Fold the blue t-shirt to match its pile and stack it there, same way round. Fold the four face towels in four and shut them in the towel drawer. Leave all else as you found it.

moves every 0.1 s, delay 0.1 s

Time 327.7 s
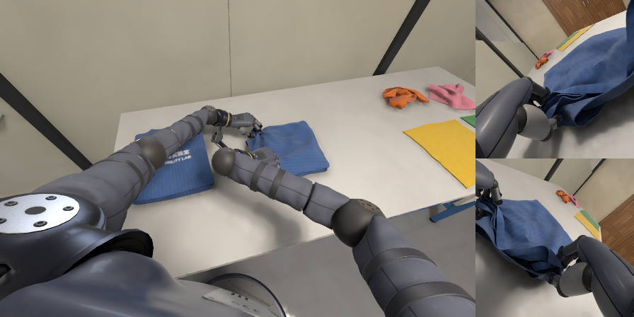C552 R525637347524596515581472552001t516543622i522559625m504560625r487555622l472557609e561594283 L520650398548588507413548487004t516458621i521439625m504439625r487443622l472441609e443597328 E525552

L501500500500500499500i500518494r500502500
L501500500500500499500t503477489m501509496l500501500
L501500500500500499500m500510496r500502500l500502500
Lt503476488i499518493
hold
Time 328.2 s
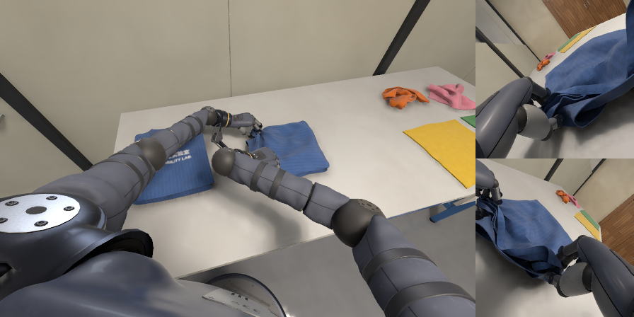C552 R525637347524596515581472552001t516543622i522559625m504560625r487555622l472557609e561594283 L520650398549587507414550487004t516459622i521440626m504440625r487445622l472443609e443598327 E525552

Lm501510496
L501499500i498519493
Lt502475488r500501500
Ll500501500
L500500500
Lt503474488m501510496r500501500
L500500500
Li499520492l500501500
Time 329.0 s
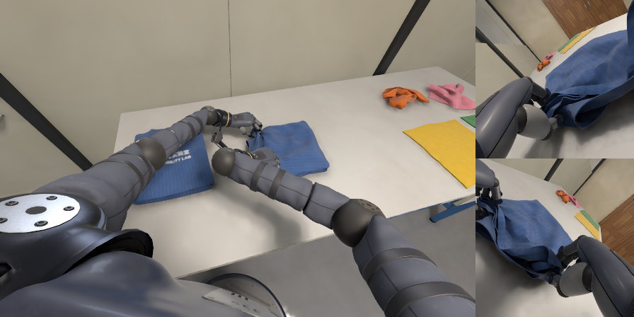C552 R525637347524596515581472552001t516543622i522559625m504560625r487555622l472557609e561594283 L520649398550587507414550487004t516459623i521440626m504441626r487447622l472445609e443598327 E525552

Lt503474487m500511495r500502499
hold
L500498500500500501500
L500497500500500502500
L499495500499500502500
L499493500499500503500
L500490500499500504500
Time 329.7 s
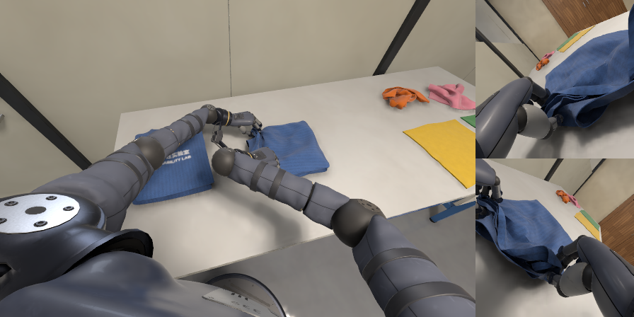C552 R525637347524596515581472552001t516543622i522559625m504560625r487555622l472557609e560594283 L520648398548588507413548487003t516459623i520440626m504441626r487448622l472446609e442597328 E525552

L500488500500500505500
L499488500500500506500
L499488499499500506500
L498488500499500505500e494487507
L499489500499500505500
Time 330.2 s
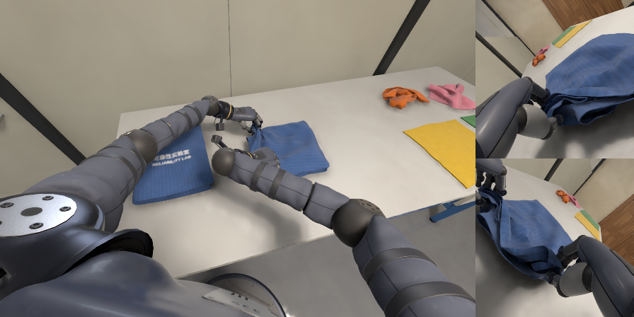C552 R525637347524596515581472552001t516543622i522559625m504560625r487555622l472557609e561594283 L519643398539592506409539487003t516459623i520440626m504442626r487448621l472446609e438592330 E525552

L499490500499500504500
L499492500499500504500
L499493500500500503500
L500495500500500502500
hold
